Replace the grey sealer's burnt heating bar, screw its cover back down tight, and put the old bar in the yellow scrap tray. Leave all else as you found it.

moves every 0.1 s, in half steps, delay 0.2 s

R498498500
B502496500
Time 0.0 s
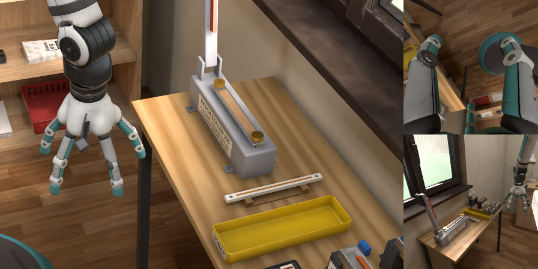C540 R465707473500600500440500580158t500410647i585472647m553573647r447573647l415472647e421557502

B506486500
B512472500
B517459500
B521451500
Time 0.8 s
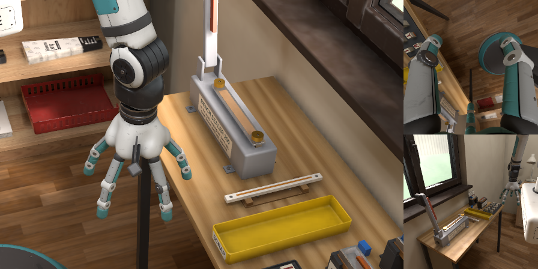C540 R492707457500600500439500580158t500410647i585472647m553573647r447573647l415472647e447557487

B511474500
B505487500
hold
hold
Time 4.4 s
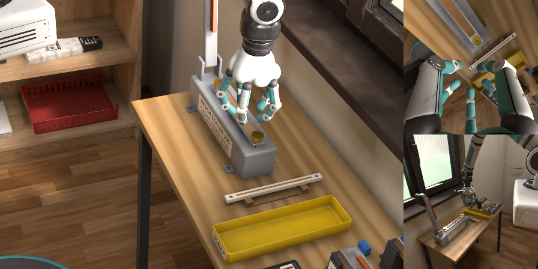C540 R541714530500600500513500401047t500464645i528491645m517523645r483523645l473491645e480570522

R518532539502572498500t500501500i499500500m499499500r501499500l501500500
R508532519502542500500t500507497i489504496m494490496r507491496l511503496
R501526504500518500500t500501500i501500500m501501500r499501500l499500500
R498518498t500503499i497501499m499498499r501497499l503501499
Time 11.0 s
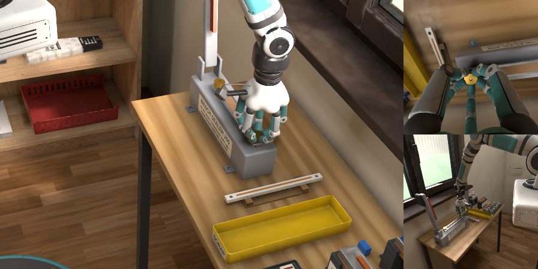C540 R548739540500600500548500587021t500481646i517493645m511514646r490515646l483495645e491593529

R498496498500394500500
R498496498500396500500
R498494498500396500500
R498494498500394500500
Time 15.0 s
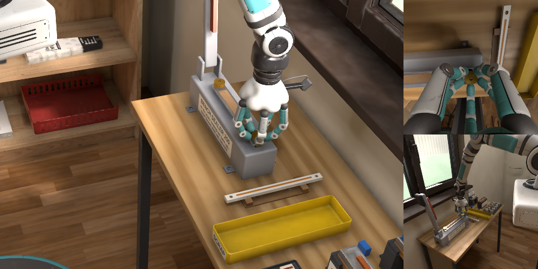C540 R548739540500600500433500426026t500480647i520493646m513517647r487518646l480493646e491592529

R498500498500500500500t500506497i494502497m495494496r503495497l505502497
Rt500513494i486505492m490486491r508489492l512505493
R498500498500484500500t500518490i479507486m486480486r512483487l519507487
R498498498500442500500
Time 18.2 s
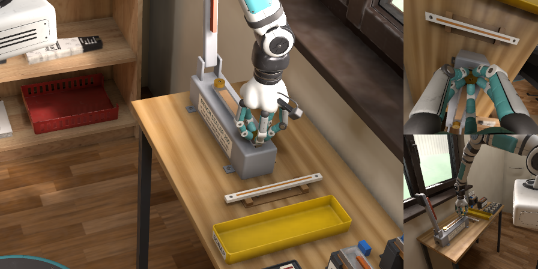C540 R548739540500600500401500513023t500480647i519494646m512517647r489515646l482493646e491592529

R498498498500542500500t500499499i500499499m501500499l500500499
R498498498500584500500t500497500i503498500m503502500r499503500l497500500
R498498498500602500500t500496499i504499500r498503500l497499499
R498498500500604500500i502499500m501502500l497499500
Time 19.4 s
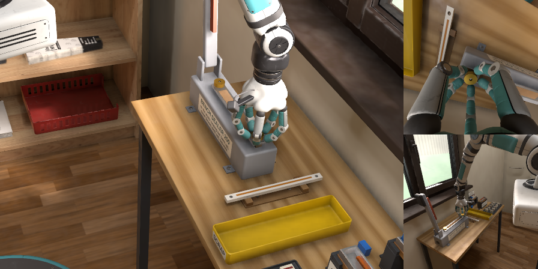C540 R548739539500600500537500593033t500475646i523492647m514520647r486520647l477493646e491592529

R498498498500606500500
R498498498500604500500
R500498498500604500500
R500500500500606500500
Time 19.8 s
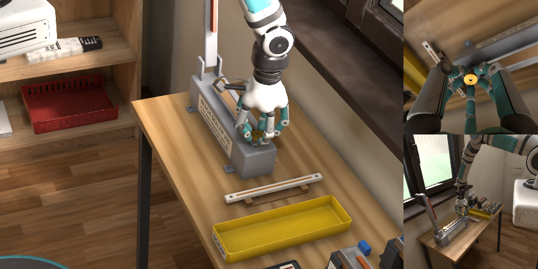C540 R548739539500600500592500538034t500475646i523492647m514520647r486520647l477493646e491592529

R498500500500606498500
R498498500500604498500
R498496498500604500500
R498498498500604500500
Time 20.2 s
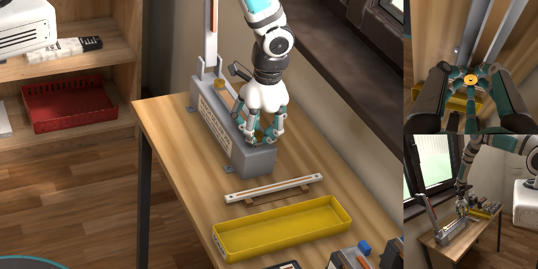C540 R548739540500600499592500461034t500475646i523492647m514520647r486520647l477493646e491592529

R498498498500604500500
R498498500500604500500
R500498500500606498500t500501500i498501500m499498500r501499500l500500501
R498498498500606498500t500505500i495502500m497495500r503496500l504501501
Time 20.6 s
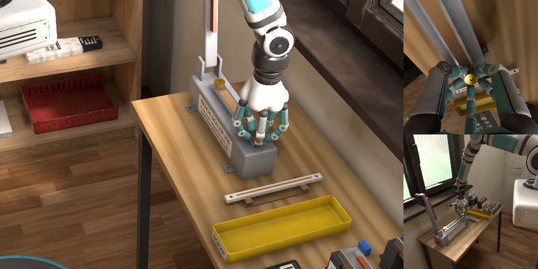C540 R548739539499600500537500407034t500475646i523492647m514520647r486520647l477493646e491593529

R498498498500602500500i495502500l504501500
R498498498500568500500t500505500i495502500m497495500r503495500l506502500
R498498500500528500500t500502500i497501499m498498499r501498499l503501499
Rt500507496i490503494m493491494r506491494l510503494
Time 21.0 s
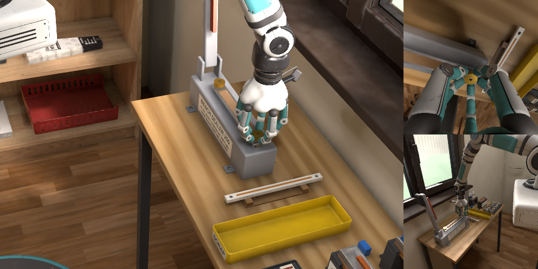C540 R548739539500600500469500405025t500479647i519494647m512516647r488517647l480494647e491593529

Rt500513492i482506488m488485488r510485489l517505489
R498498498500496498500t500511494i484506490m490486490r509486491l515504491
R498496498500464498500t500509495i486506492m491488492r507487492l513504493
R498496500500422500500
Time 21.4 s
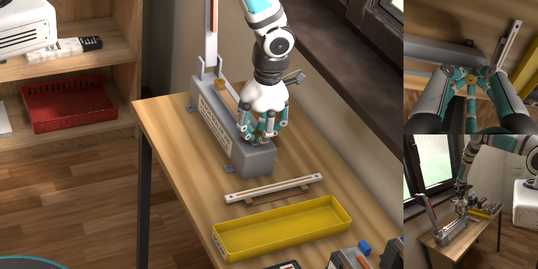C540 R548739539500600500467500406022t500481646i517494646m510515646r490516646l483494646e491593529

R498496500500400502500t500510495i485505492m492487492r508488492
R498496500500396500500t500512494i483505490m491485490r510486491l515506491
R498496498500394500500t500513493i481506488m490482488r512484489l518507489
R498496498500394500500t500514492i480506487m489482487r512483488l519507488
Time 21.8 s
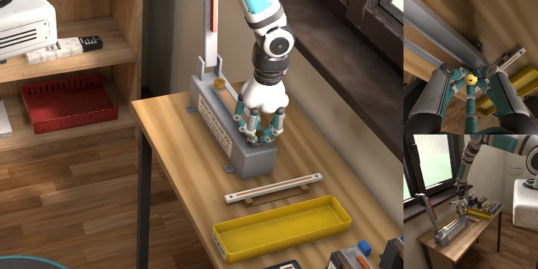C540 R548739539500600500533500406022t500481646i518495646m510515646r489515646l483494646e491593529

R498496498500396500500
R498496500500396500500
R498496500500394500500m490482488
R498496498500394500500
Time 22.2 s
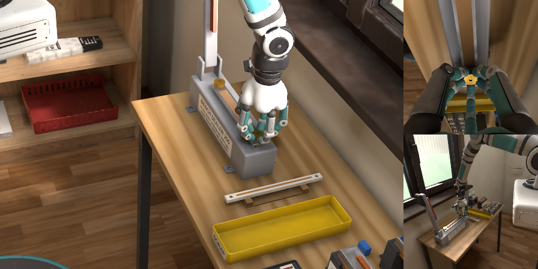C540 R548739540500600500591500458021t500481646i517494646m510515646r489515646l483494645e491593529

R498496498500396500500
R498496498500396502500
R498496498500394502500
R498496498500394500500
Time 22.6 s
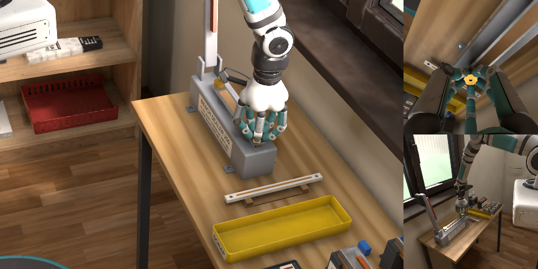C540 R548739540500600500593500536021t500481646i517494646m510515646r490515646l483494645e491593529

R498496498500396500500
R498496498500396500500
R498496498500394500500
R498496498500394500500
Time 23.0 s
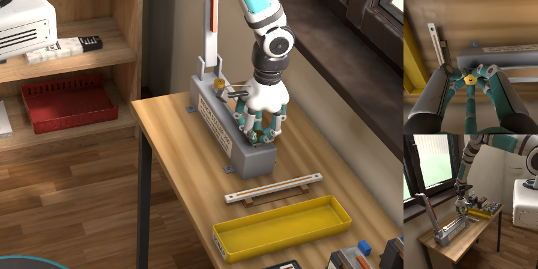C540 R548739540500600500540500592021t500481645i517494646m510515646r490515646l483494645e491593529

R498496498500396500500
R498496498500396500500
R498496498500394500500t500514492i481507488m491481488r511482488l518508489
R498496498500394500500
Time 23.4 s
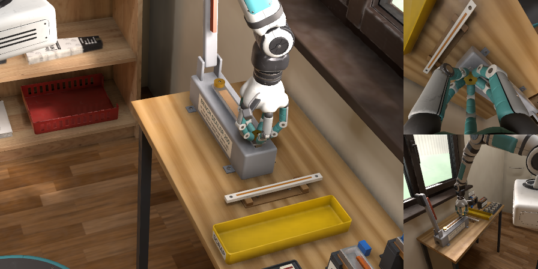C540 R548739539500600500453500588021t500481645i517494646m510515646r490515646l483494645e491592529

R498496498500396500500t500513493i482506489m491483489r510484489l517507490
R498496500500396500500t500506497i492503496m496492496r504492496l508503496
R498496500500396500500t500499500i500501500m499500500r500500501l500499500
R498496498500422500500i501500500m500501500r500501500
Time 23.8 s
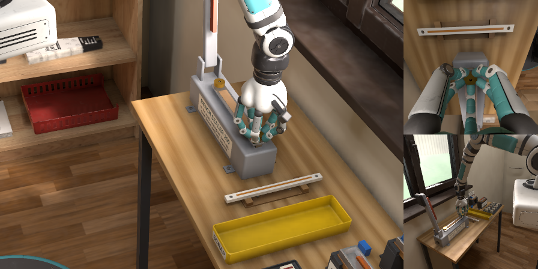C540 R548739539500600500407500538022t500480646i517494646m510515646r489515646l482494646e491592529

R498498498500464500500r500501500l499500500
R498498500500520500500t500500499i500500499m501500499r500501499
R498498500500570500500t500499499i501499499m502501499r499501499l499501499
R498498500500596500500t500498499i502499499r498502499l498500499
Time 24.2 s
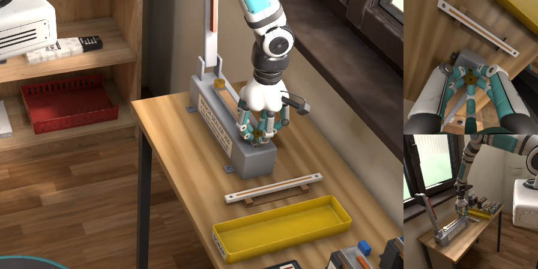C540 R548739539500600500401500512025t500478646i519494646m511517646r489517646l481493646e491592528

R498498498500604500500t500498500
R500498498500606500500t500500501r499501500
R500498500500606500500
R498498500500604500500t500500501i502500501m502502501r499501501l499499501
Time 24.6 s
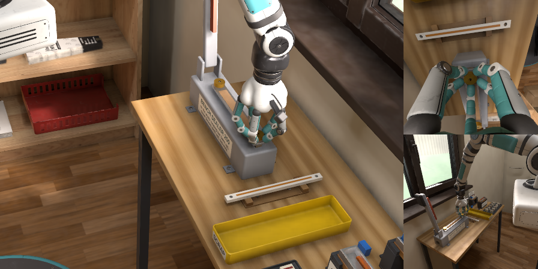C540 R548739539500600500436500577029t500477645i521493645m512518645r487519645l479493645e491592528

R498498500500604500500t500499500l498499501
R498498498500606500500t500498500i502500501m502502501r499501501
R498498498500606500500
R498498498500604500500
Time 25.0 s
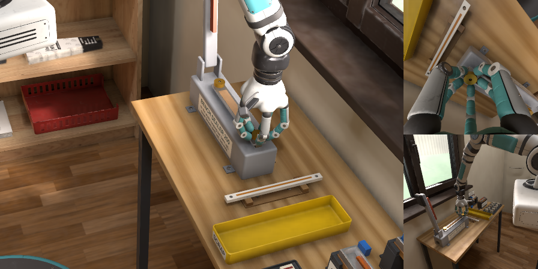C540 R548739540500600500510500599032t500476646i522493646m514519646r486520646l477492646e491592528

R500498500498604500500
R500498500498604500500
R498498500500604500500
R498498498500606498500
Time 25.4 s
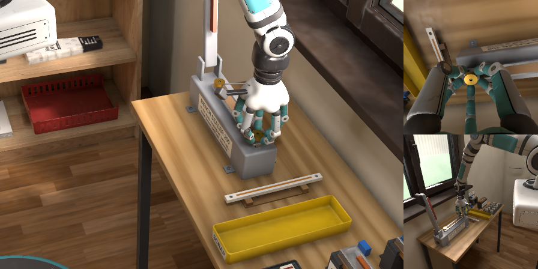C540 R548739540500600500578501562033t500475646i523493646m514520646r486520646l477492646e491593529

R498498498500606498500
R498498500500604500500
R498498500500604500500
R498498498500604500500
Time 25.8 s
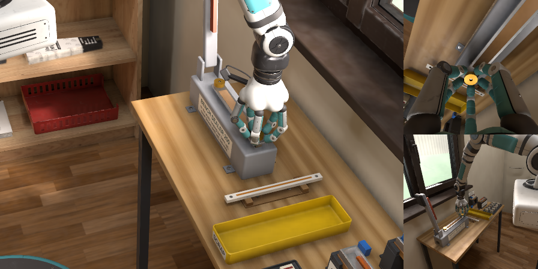C540 R548739540500600499599500488033t500475646i523493646m514520646r486520646l477492646e491592529

R498498498502604500500
R500498498500606498500
R498498498500606498500
R498498500500604500500
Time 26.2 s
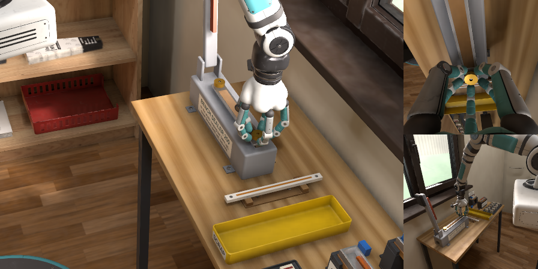C540 R548739539500600500552500415033t500475646i523493646m514520646r486520646l477492646e491592529

R498498500500604500500t500503500i498501500m498497500r502497500l502501500
R498500500500606500500t500504500i496501500m497496500r502496500l504502500
R498498498500586500500t500504500r503496500
R500498498500542500500t500504500i496501500m497496500r503496500l504501500
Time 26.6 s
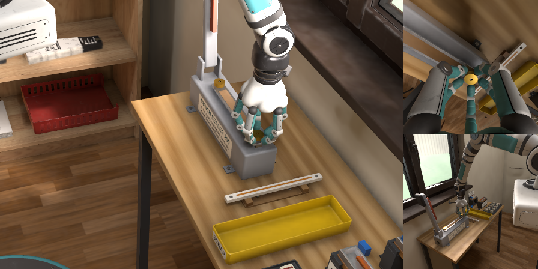C540 R548739540500600500485500401028t500478646i521493646m513518647r487518647l478493646e491593529

Ri500501500m499499500r501499500
Rt500504498i494503497m496494497r504494496l506502497
R498498500500500498500t500508495i487505492m492488492r509488491l513504492
Rt500513493i481506489m488484488r512483488l518506489
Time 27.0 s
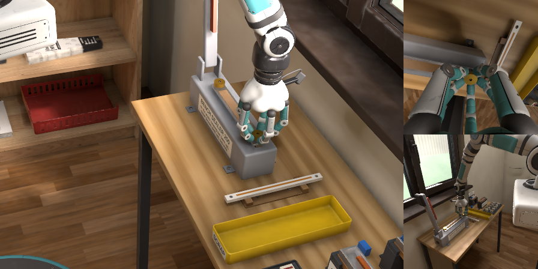C540 R548739539499600500467500406024t500480647i520493647m511516647r488516647l481494646e491593528

R498498500500500500500t500512493i481506489
R498496500500480500500t500512493i482507489l517505490
R498496498500438500500m488484488r512484488l518505489
R498496498500406500500t500512493i482507489r513484488
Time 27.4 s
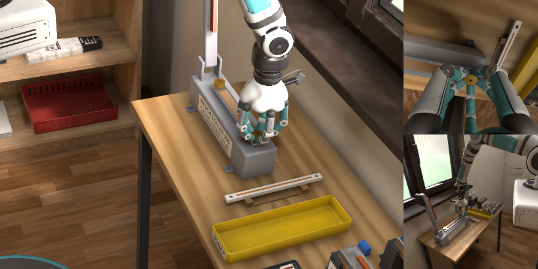C540 R548739539500600500472500404021t500481645i518493645m510515646r488515646l482495645e491593529

R498496500500396500500t500513493m488483488
R498496500500396500500r514484488
R498496500500396500500
R498496500500396500500
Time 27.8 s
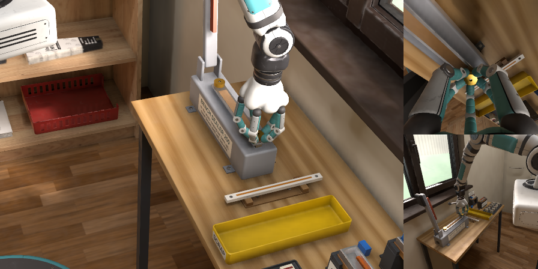C540 R548739539500600500545500411021t500481645i518493645m510515646r488514646l483495645e491592529

R498496498500394502500
R498496498500394502500
R498496500500396500500
R498496500500396500500i481508489
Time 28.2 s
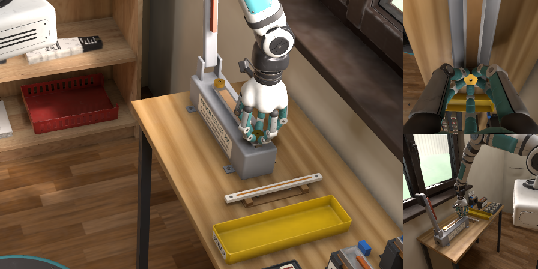C540 R548739539500600500595500470021t500481645i518493645m510515646r489515646l483495645e491593529

R498496500500394500500
R498496498500394500500
R498496498500396500500
R498496498500396500500i481508488r515485487l519505489
